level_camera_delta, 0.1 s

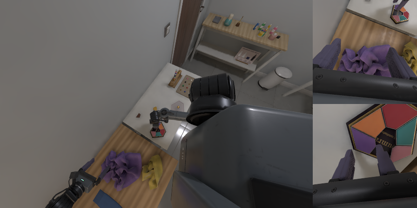R -7 921 228, 0 100 -1, 9 -1 -100, 45. L -327 695 -66, 27 71 65, 93 -3 -36, 94. Base. Camera 961, 0 91 42, 100 0 0

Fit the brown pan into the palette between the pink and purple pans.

R460482521500479500500 L499500500 B500500500
